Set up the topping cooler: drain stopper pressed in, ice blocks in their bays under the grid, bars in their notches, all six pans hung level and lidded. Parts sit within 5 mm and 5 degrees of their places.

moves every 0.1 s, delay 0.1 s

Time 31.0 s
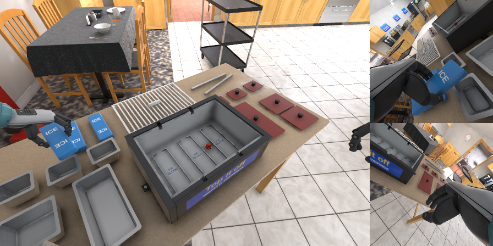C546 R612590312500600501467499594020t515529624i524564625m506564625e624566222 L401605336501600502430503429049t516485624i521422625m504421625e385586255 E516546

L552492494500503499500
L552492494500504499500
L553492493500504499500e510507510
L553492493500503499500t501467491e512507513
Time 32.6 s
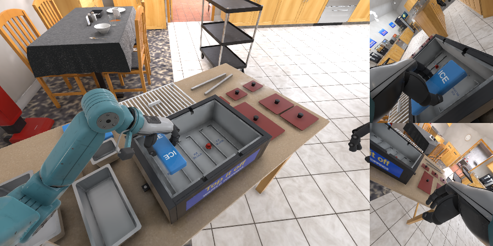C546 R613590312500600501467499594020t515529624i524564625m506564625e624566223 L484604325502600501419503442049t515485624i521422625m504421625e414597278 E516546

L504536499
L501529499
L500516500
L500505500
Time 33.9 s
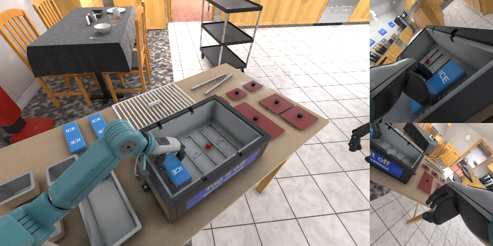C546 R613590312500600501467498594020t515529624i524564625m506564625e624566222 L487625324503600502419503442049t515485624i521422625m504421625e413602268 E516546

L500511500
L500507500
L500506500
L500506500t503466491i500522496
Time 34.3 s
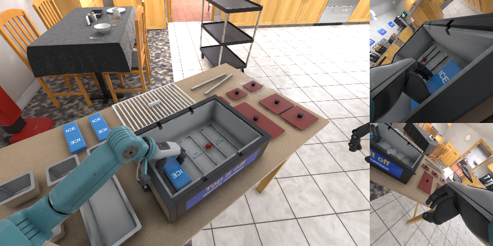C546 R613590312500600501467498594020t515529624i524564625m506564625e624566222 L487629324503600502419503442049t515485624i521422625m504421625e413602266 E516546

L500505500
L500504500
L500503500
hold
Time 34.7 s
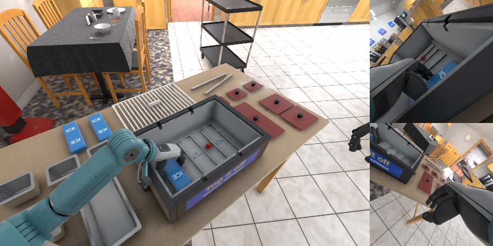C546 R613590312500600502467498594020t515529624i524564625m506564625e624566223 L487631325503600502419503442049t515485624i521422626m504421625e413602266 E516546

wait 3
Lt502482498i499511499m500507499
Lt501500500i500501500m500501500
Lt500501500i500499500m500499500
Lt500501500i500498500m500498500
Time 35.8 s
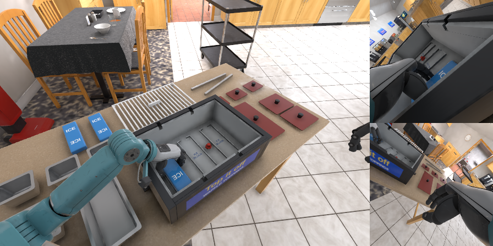C546 R612590312500600501467498594020t515529624i524564625m506564625e624566223 L487631325503600502419503442058t515490624i521418626m504417626e413603265 E516546

Lt500501500i500500499m500500499
Lt500499500i500501500m500501500
Lt500498500
hold
L500497500t500498500
L500484500m500501500
L500469500m500500499
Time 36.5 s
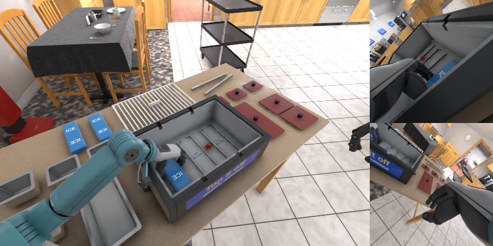C546 R613590312500600501467498594020t515529624i524564625m506564625e624566223 L487631324503600502419503442058t515490624i521417626m504417626e413602265 E516546

L500457500e505495519
L499450500e508493524
L495448502e507490528
L489451505m500500501e502486528
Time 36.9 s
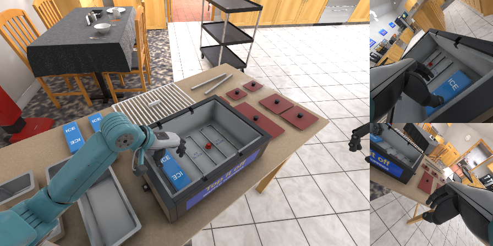C546 R612590312500600501467498594020t515529624i524564625m506564625e624566223 L486611324503600502419504442057t515489624i521417626m504417625e415599276 E516546

L475463510e490485519
L461476514e478485507
L453491517e471488495
L451501518e470490488
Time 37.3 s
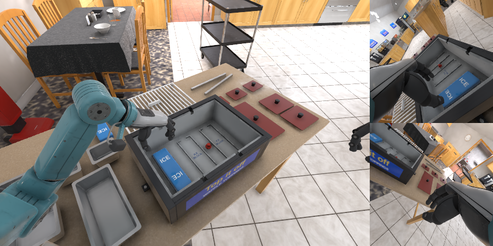C546 R612590312500600502467498594020t515529624i524564625m506564625e624566222 L476597328503600502419504442057t515489624i521417626m504417626e410594280 E516546

L451506519e472491485
L450506519e475491486
L450506518500499501500e478491488
L450506518e482491490
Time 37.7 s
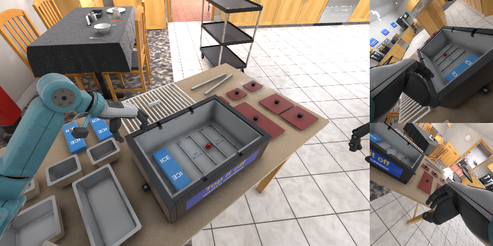C546 R613590312500600502467498594020t515529624i524564625m506564625e624566222 L455599336503600502418504442057t515489624i521417626m504417626e398590275 E516546

L450506519
L450506519
L451506518501499500500
L451506518
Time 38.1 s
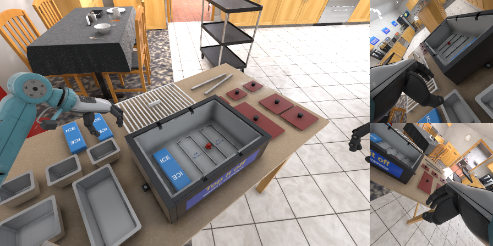C546 R613590312500600502467498594020t515529624i524564625m506564625e624566222 L431602345503600502419504441057t515489624i521417626m504417626e390585271 E516546

L450505518
L450505519
L450506519
L451506518500499501500
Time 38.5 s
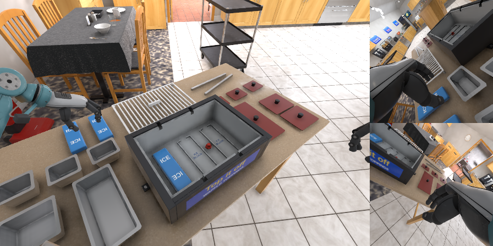C546 R613590312500600502467498594020t515529624i524564625m506564625e624566222 L412604352504600502419504441057t515489624i521417626m504417626e387581273 E516546

L452510517
L455516517
L463529514
L474539510
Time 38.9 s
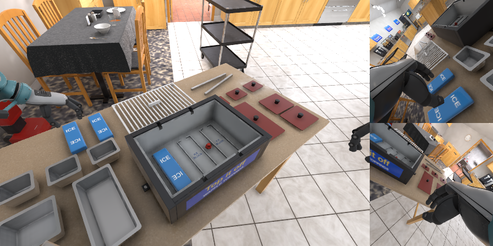C546 R612590312500600502467498594020t515529624i524564625m506564625e624566223 L391608359504600502420504441057t515489624i521417626m504417626e386573280 E516546

L487539505
L496531502
L499518501
L500506501
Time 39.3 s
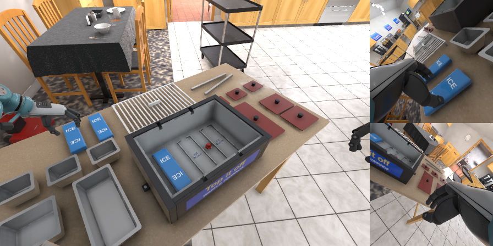C546 R613590312500600501467498594020t515529624i524564625m506564625e624566222 L384624362503600502420504441057t515489624i521417626m504417626e390573286 E516546

hold
hold
hold
L501505500t500505500i500495500m500495500
L501510500
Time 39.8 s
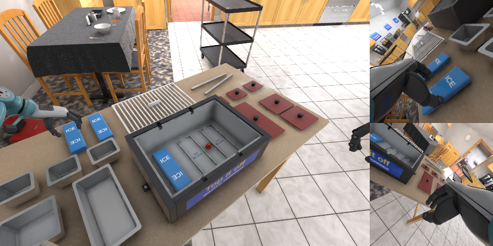C546 R613590312500600502467498594020t515529624i524564625m506564625e624566223 L384625362503600502420504440057t515489624i521417626m504417626e390573286 E516546

L501513500t500504500
L500515501500499500500
L500516501
L500515500
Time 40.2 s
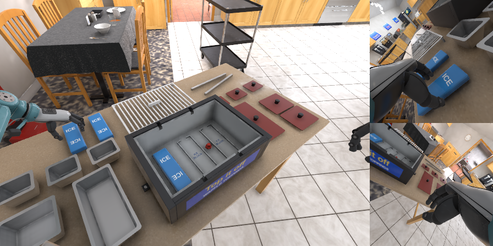C546 R612590312500600501467498594020t515529624i524564625m506564625e624566223 L384630362503600502420504440066t515493625i521413626m504413626e392574287 E516546

L500509500
L500503500
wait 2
Lt500495500i500503500m500505500
hold
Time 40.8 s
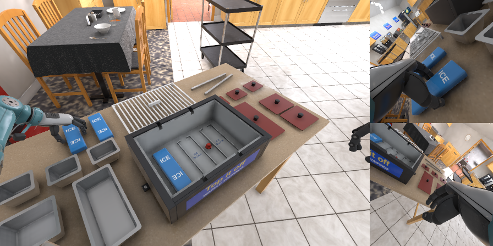C546 R613590312500600501467498594020t515529624i524564625m506564625e624566222 L384634362503600502420504440066t515493625i521413626m504413626e393574288 E516546

Li500503500m500505500
Lt500496500i500504500m500505500
Lt500496500i500504500m500505500
Lt500496500i500504500m500506500
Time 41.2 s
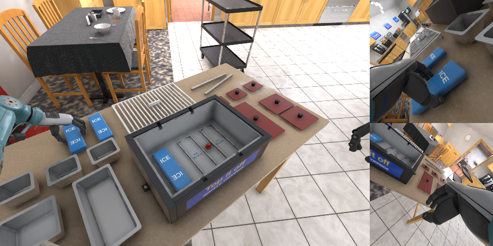C546 R613590312500600501467498594020t515529624i524564625m506564625e624566222 L384634362503600502420504440055t515488625i521417626m504419626e393574288 E516546

Lt500501500i500504500m500501500
Li500505500
Li500505500m500500499
Lt501488499i500506499m500505499
Lt502474496i500513498m500509498
Lt503464491i499519495m500512497
Lt503466492i499520496
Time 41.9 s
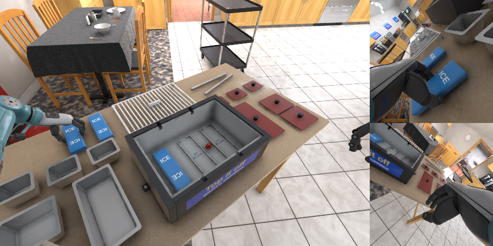C546 R613590312500600501467498594020t515529624i524564625m506564625e624566222 L384634362503600502420503440050t515487624i521422626m504422625e393574288 E516546

Lt503466491i499522495m501514497
hold
L500500500t502466491
hold
L500492500
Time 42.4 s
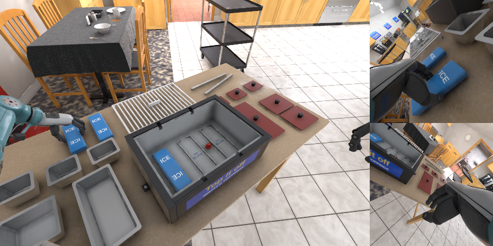C546 R613590312500600501467498594020t515529624i524564625m506564625e624566222 L384634362503600502420503440049t515486624i521422625m504422625e393574288 E516546

L500477500
L502464500
L505458499
L511457498
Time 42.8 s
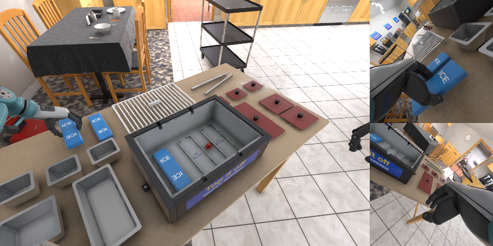C546 R613590312500600501467498594020t515529624i524564625m506564625e624566222 L385621362502600502420503440049t515486624i521422625m504422626e389573284 E516546

L517459497
L525464495
L532469494
L540476493
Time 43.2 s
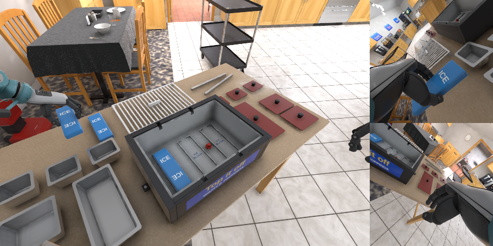C546 R613590312500600501467499594020t515529624i524564625m506564625e624566222 L393607361502600502420503440049t515486624i521422625m504422626e387573281 E516546

L547483492500501499500
L551489491
L553493491
L554495491e514515502
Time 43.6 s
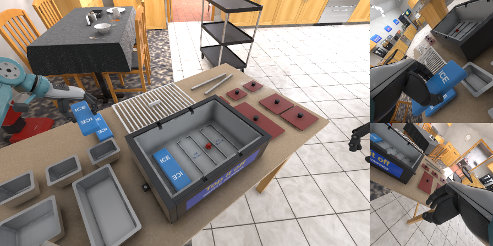C546 R613590312500600501467499594020t515529624i524564625m506564625e624566222 L414600357502600502420503440049t515486624i521422625m504422626e388577278 E516546

L554496491500501499500
L554495491
L553495490
L553495490
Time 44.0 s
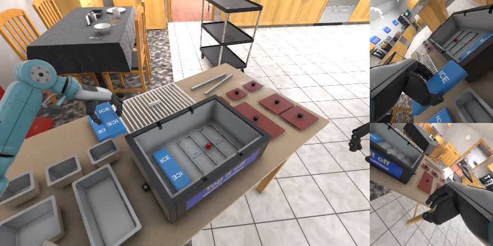C546 R612590312500600501467499594020t515529624i524564625m506564625e624566222 L440598353502600502420503441049t515486624i521422625m504422626e396584281 E516546

L554496490
L554495491
L553495491500501500500e529509515
L553495491
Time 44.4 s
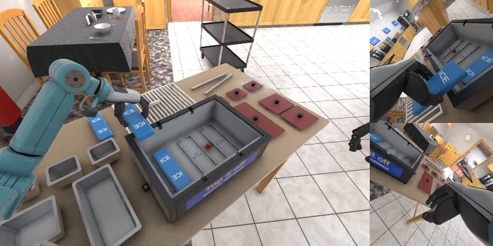C546 R613590312500600501467499594020t515529624i524564625m506564625e624566222 L463597349502600502419503441049t515486624i521422625m504422626e406587287 E516546

L554495490500501499500
L554495491
L553496490
L552500491
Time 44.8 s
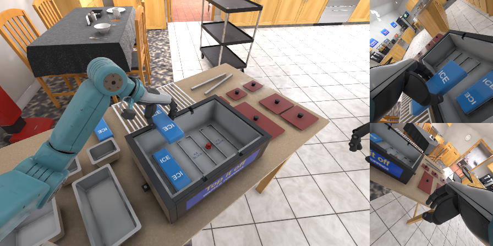C546 R612590312500600501467499594020t515529624i524564625m506564625e624566222 L486595345503600502419503442049t515486624i521422625m504422626e420589293 E516546

L550506491500501500500
L545515492
L536524493
L525533495
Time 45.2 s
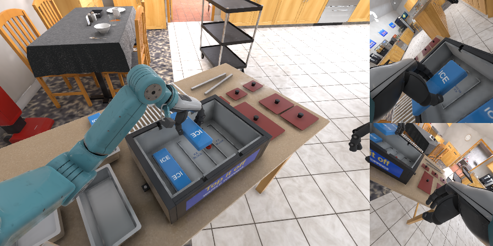C546 R612590312500600501467499594020t515529624i524564625m506564625e624566222 L504600342502600502418503442049t515486624i521422625m504422626e431590295 E516546

L515540497
L508539499
L503534499
L500524499
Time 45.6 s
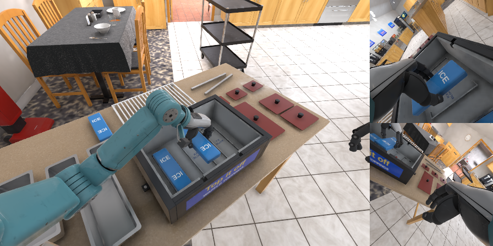C546 R612590312500600501467498594020t515529624i524564625m506564625e624566222 L510617340502600502418503442049t515486624i521422625m504422626e434596288 E516546

L499511500
hold
hold
L500499500
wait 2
L500507500
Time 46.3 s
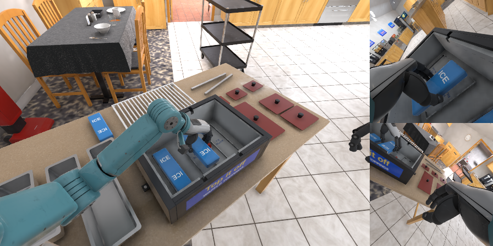C546 R612590312500600501467498594020t515529624i524564625m506564625e624566222 L510620340503600502418503442049t515486624i521422625m504422626e434597287 E516546

L500514500501500501500
L500516499
L500514499501500501500
L500511500
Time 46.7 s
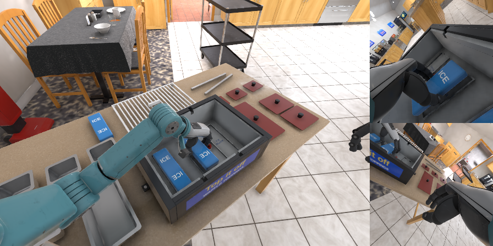C546 R612590312500600501467499594020t515529624i524564625m506564625e624566222 L510625340502600503418503442049t515486624i521422625m504422626e433598285 E516546

L500508500
L500506500
L500506500
L500505500
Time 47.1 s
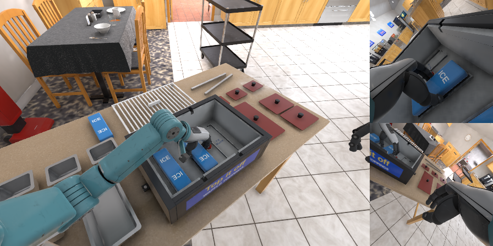C546 R612590312500600501467498594020t515529624i524564625m506564625e624566222 L510629341501600503418503442049t515486624i521422625m504422626e433599284 E516546

L500505499
hold
L500502500
L500502500
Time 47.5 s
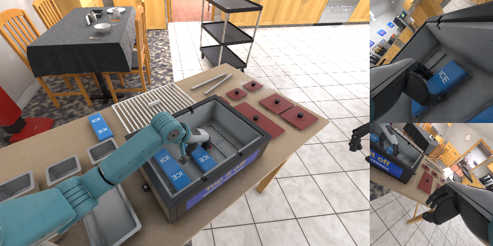C546 R613590312500600502467498594020t515529624i524564625m506564625e624566223 L510631341501600504418503442049t515486624i521422625m504422625e433599284 E516546

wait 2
Lt501482497i500511498m500507498
Lt500501500i500501500m500501500
Li500499500m500499500
Lt500501500i500498500m500498500
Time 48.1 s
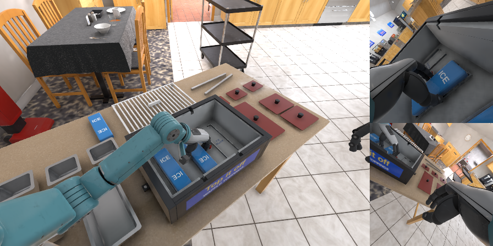C546 R612590312500600501467498594020t515529624i524564625m506564625e624566223 L510631341501600504418503442051t515487624i521422625m504422625e433599284 E516546

L499501500t500500499i500497500m500497500
Lt500501500i500497500m500496501
Lt500503500i500496500m500494501
Lt500502500i500498500m500493500
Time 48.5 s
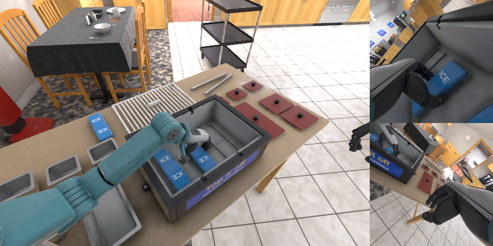C546 R612590312500600502467498594020t515529624i524564625m506564625e624566223 L509631341501600504418503442057t515491624i521418625m504419625e433599283 E516546

Lt500499500m500494500
L501500500m500494500
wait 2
L501483500t500499500m500495500
L500465501m500495500
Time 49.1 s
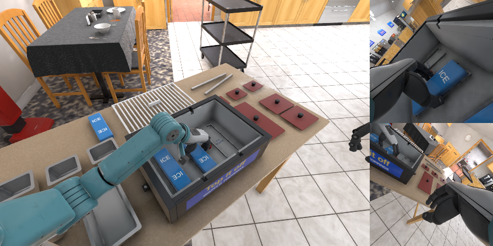C546 R613590312500600502467498594020t515529624i524564625m506564625e624566223 L509631341501600504418503442058t515490624i521417625m504417625e433599283 E516546

L494453503m500501500e503490514
L487449505m500504500
L477453508
L466460512m500503500
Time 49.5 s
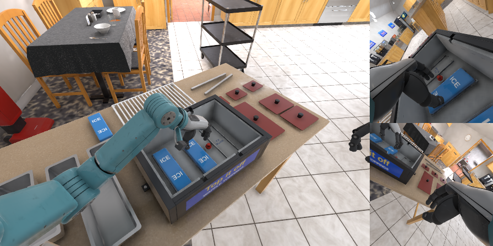C546 R613590312500600502467498594020t515529624i524564625m506564625e624566223 L506610342501600504418503442058t515489624i521417625m504415625e432594291 E516546

L457471515499499500500
L451481517
L448491518
L447497519
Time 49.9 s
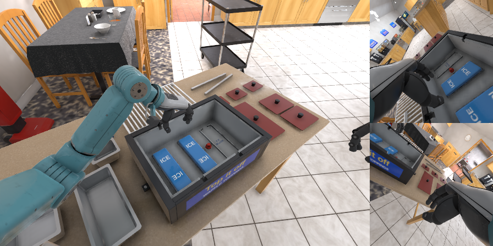C546 R612590312500600502467498594020t515529624i524564625m506564625e624566222 L487599348501600503419503442057t515489624i521417625m504417625e419589293 E516546

L447499519
L447499519500499500500
L447500518
L447500518
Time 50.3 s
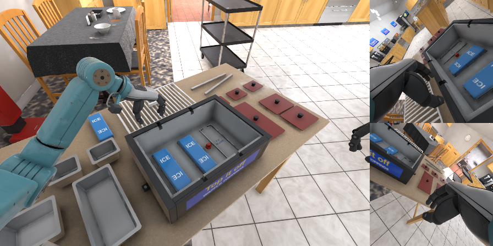C546 R612590312500600502467498594020t515529624i524564625m506564625e624566222 L464599356502600503419503441057t515489624i521417625m504417625e406584290 E516546

L447500519499499500500e482490497
L447499519e485489499
L447499519e486487500
L446499518
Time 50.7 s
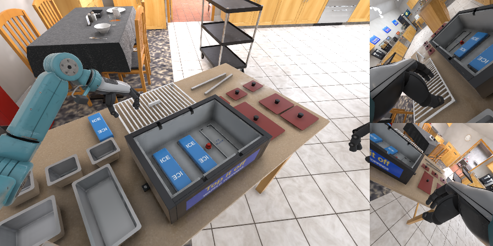C546 R612590312500600502467498594020t515529624i524564625m506564625e624566222 L444598363502600502420503441057t515489624i521417625m504417625e401581289 E516546

L447502518500499500500
L448506518
L452517517500499500500
L458529515
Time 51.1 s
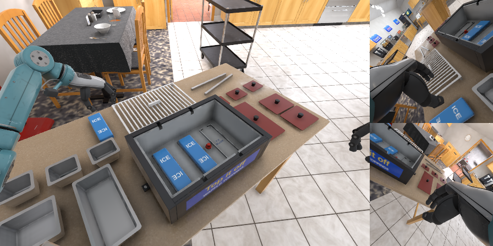C546 R613590312500600502467498594020t515529624i524564625m506564625e624566222 L418600372503600502420504440057t515489624i521417625m504417625e396573292 E516546

L469541511
L481548507
L492544504
L498534501
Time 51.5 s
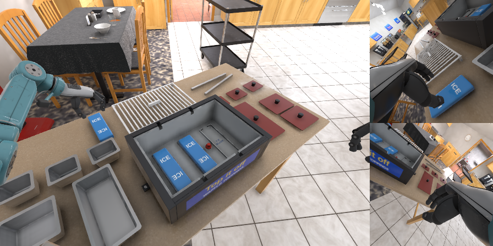C546 R613590312500600501467498594020t515529624i524564625m506564625e624566222 L406618376504600502420504440057t515489624i521417625m504417625e399573295 E516546

L500519500
L500507500
L500501500
hold
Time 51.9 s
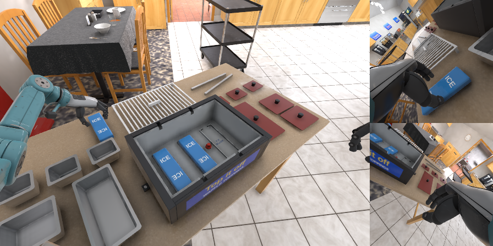C546 R612590312500600501467498594020t515529624i524564625m506564625e624566222 L406625376503600502420504440057t515489624i521417625m504417625e401574295 E516546

hold
hold
L500505500t500505500i500495500m500495500
L500509500
L501513501t500504500i500496500
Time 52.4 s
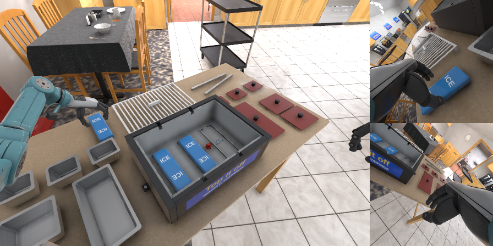C546 R612590312500600502467498594020t515529624i524564625m506564625e624566223 L406626376503600502420503440061t515491624i521415625m504415625e401574295 E516546

L501515501
L500516500
L500515500
L500509500
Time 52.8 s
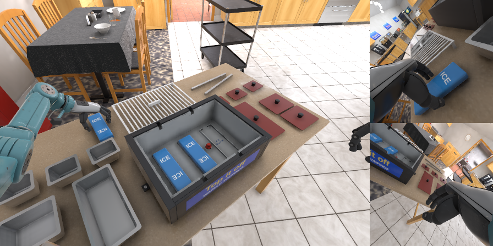C546 R612590312500600501467498594020t515529624i524564625m506564625e624566222 L406632376503600502420504440066t515494624i521413625m504413625e403574297 E516546

hold
hold
L500501500t500496500i500503500m500503500
Lt500494500i500505500m500505500
L500500500t500494500m500505500
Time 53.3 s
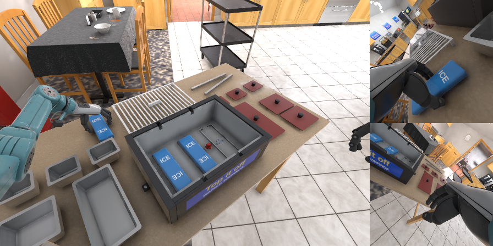C546 R612590312500600501467498594020t515529624i524564625m506564625e624566222 L406634376503600502420504440061t515491624i521415625m504415625e404574297 E516546

Lt500495500i500505500m500505500
Lt500496500i500505500m500505500
Lt500496500i500505500m500505500
Lt500496500i500503500m500502500
Lt501483498i500510499m500505499
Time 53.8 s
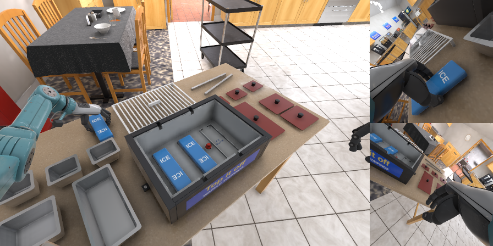C546 R613590312500600501467498594020t515529624i524564625m506564625e624566222 L406634376503600502420503440050t515485624i521421625m504420625e404574297 E516546

Lt502471494i499517497m500509498
Lt503467492i499520496m500510497
Lt503466491i499522495m500513497
Li499523495
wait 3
L500485500
L501469500
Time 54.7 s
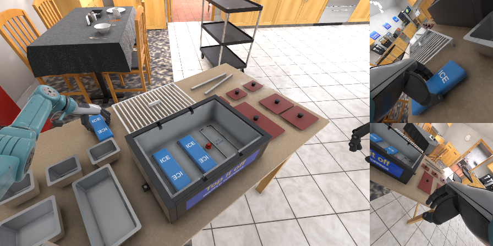C546 R612590312500600501467499594020t515529624i524564625m506564625e624566222 L406632376503600502420503440049t515485624i520421625m504421625e403574296 E516546

L503459500
L507457499
L514458497
L521461496
